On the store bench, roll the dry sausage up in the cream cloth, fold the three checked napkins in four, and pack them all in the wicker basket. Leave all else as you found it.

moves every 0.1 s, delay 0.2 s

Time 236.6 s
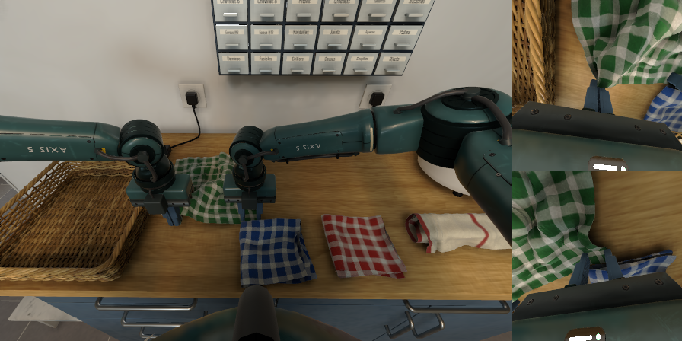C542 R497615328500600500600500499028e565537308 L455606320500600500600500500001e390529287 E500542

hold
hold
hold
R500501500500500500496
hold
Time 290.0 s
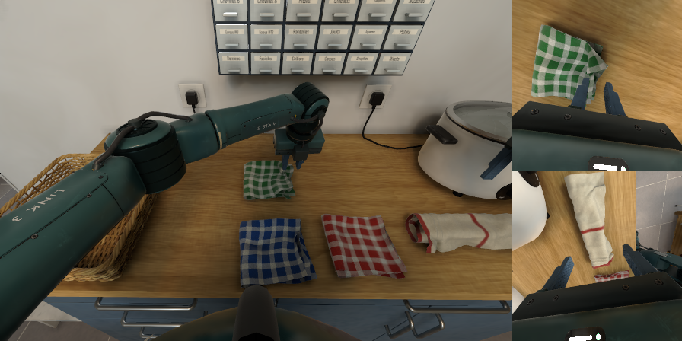C542 R619580315499600500500500400090e634537242 L525600360499597523600499507028e462546306 E500542

L476491499495501500500
L473495499495501500503
L471498499496501500500
L469500499496501500504
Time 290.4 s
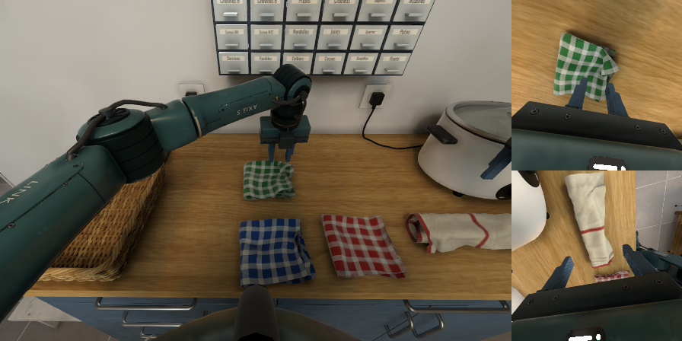C542 R619580315499600500500500400090e634537242 L514594360499599516600500506037e451544309 E500542

L469501498495501500500e474506500
L469500499495501500503
L469500499496501500500
L471500499497501500500
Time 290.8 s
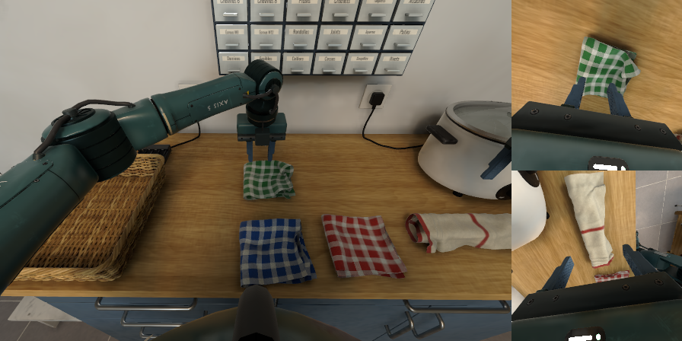C542 R620580315499600500500500400090e634537242 L503594360500599510600500505041e442545309 E500542

L482500499
L494500500499500500500
hold
hold
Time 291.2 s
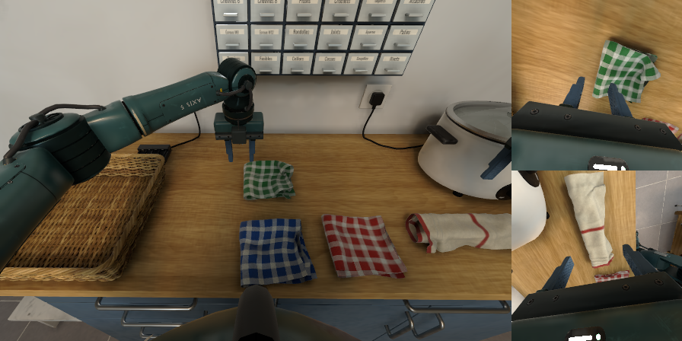C542 R620580315499600500500500400090e634537242 L491593360500600506600500503044e433546308 E500542

L503510500499500500500
L506520501498499500500
L507524502497499501500
L507523502
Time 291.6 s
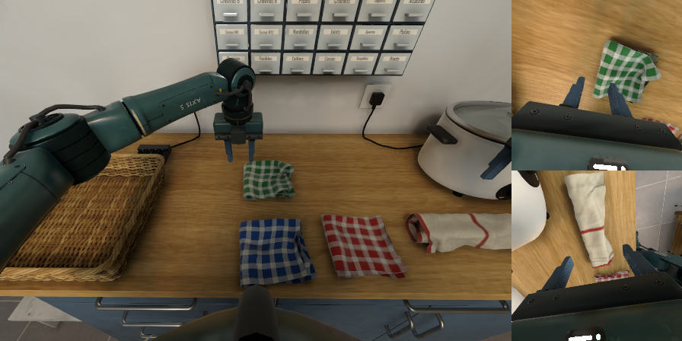C542 R620580315499600500500500400090e634537242 L492595360500600505600500503044e434547308 E500542

L508523502498499500500
L507522502498499500500
L504517501
L502513500
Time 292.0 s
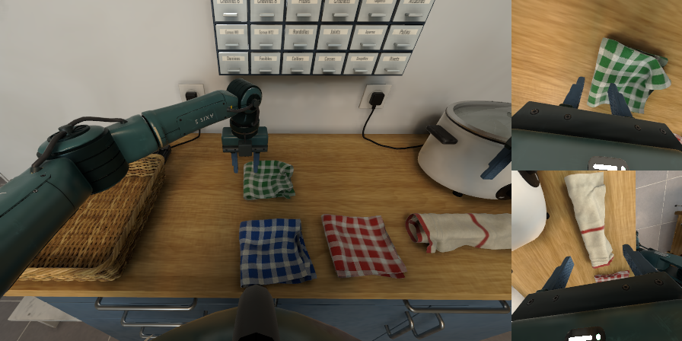C542 R620580315499600500500500400090e634537242 L495607361499600500600501505044e441552308 E500542

L501511500
L501510500
L501508500
L500505500
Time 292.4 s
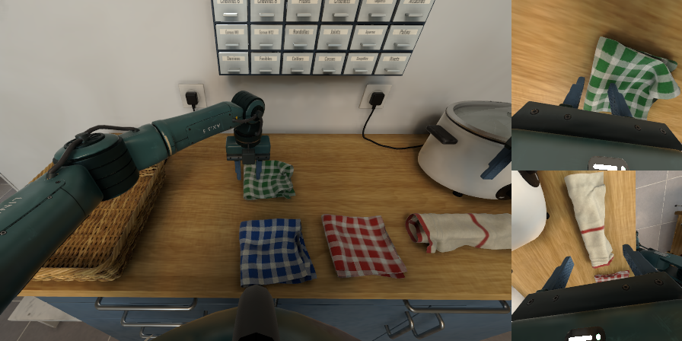C542 R620580315499600500500500400090e634537242 L496612361499600500600501505044e442554308 E500542

L500504500
L500503500
L500502500
hold
